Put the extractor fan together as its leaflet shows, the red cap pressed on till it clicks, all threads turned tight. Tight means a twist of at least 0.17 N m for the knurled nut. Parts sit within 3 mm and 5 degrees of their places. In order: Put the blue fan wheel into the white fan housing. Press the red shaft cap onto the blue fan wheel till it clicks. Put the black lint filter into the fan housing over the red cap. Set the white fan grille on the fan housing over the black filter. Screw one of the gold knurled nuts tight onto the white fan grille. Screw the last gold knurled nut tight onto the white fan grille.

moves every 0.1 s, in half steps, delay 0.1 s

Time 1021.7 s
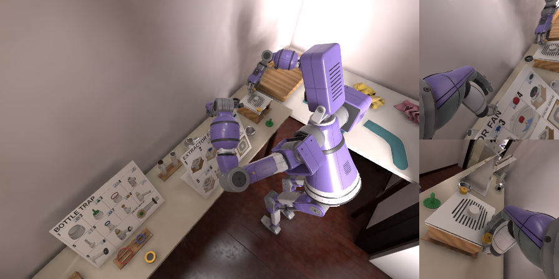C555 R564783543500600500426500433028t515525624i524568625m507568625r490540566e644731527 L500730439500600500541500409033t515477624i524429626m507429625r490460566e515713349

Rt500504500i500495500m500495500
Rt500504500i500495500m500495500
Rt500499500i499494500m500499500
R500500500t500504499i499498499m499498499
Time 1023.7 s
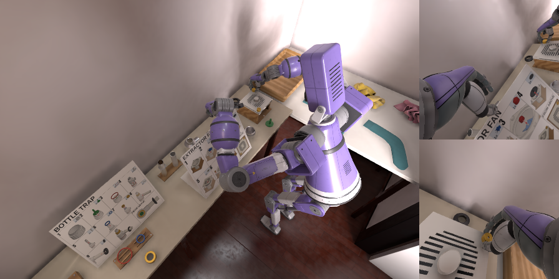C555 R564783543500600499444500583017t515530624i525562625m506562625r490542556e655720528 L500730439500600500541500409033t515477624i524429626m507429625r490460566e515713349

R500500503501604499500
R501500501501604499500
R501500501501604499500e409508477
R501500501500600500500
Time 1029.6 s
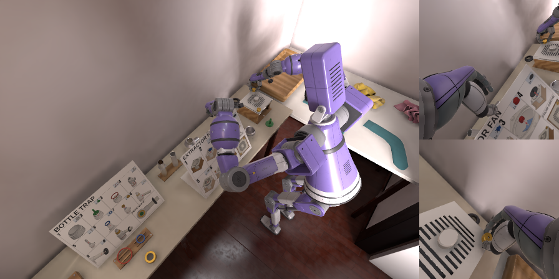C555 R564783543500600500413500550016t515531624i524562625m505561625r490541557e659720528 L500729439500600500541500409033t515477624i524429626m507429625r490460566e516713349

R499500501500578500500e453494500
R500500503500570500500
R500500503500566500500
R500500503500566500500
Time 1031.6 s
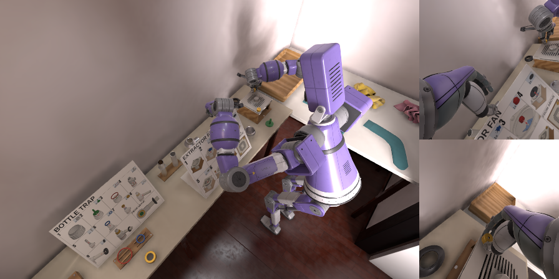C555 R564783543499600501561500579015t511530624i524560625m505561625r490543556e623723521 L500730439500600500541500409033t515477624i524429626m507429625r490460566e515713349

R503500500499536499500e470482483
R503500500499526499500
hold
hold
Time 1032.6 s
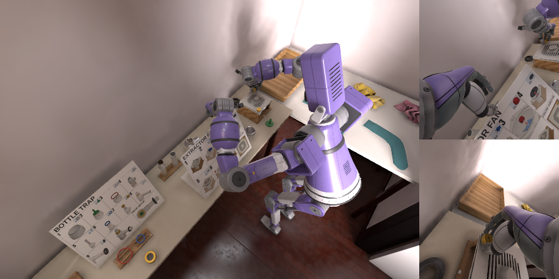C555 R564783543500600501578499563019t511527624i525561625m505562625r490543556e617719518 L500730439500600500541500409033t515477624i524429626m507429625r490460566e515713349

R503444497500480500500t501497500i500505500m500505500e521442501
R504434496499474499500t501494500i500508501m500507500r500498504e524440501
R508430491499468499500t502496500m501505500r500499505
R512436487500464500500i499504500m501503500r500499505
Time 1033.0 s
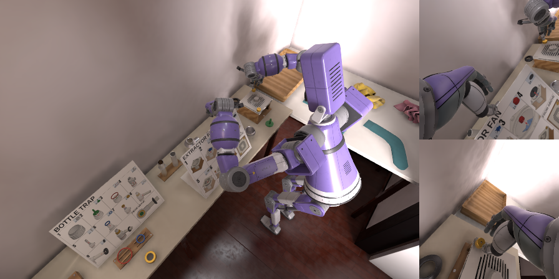C555 R565773543499600501568500573028t513524624i525566625m505568625r490542557e621710519 L500730439500600500541500409033t515477624i524429626m507429625r490460566e516713349

R515440484500464500500i499502500r500499505
R515440481500464500500t501500500r500499505
R515440481499462499500r500499504
R514442483499464499500e545466501
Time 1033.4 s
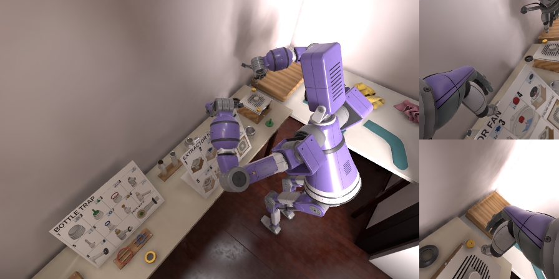C555 R568760540499600501548500588033t514522624i524570625m506571625r490541564e630702520 L500730439500600500541500409033t515477624i524429626m507429625r490460566e516713349

R512448487500468500500e540468499
R511456488500474500500
R510464490500480500500
R507478493499486499500
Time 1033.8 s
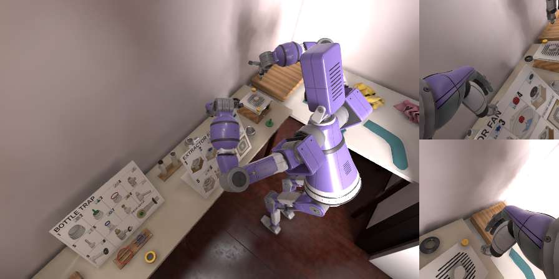C555 R570749537499600501526499597033t515522624i524571625m506571625r490540566e639695521 L500730439500600500541500409033t515477624i524429626m507429625r490460566e516713349

R503488497500492500500
hold
hold
hold
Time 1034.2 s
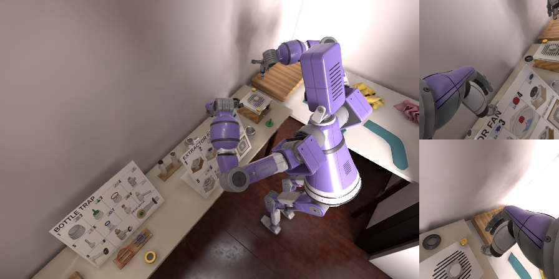C555 R571746536500600501519499598033t515522624i524571625m506571625r490540566e641694521 L500730439500600500541500409033t515477624i524429626m507429625r490460566e515713349

hold
hold
hold
hold
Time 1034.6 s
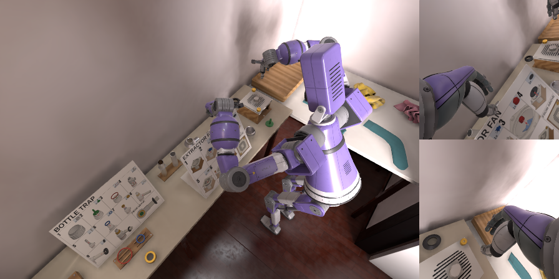C555 R571746536500600501519499598033t515522624i524571625m506571625r490540566e641694521 L500730439500600500541500409033t515477624i524429626m507429625r490460566e515713349

hold
hold
hold
hold
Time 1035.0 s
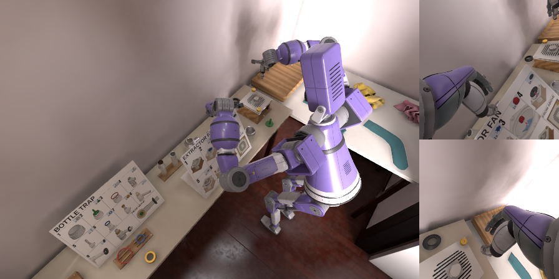C555 R571746536500600501519499598033t515522624i524571625m506571625r490540566e641694521 L500730439500600500541500409033t515477624i524429626m507429625r490460566e515713349

done
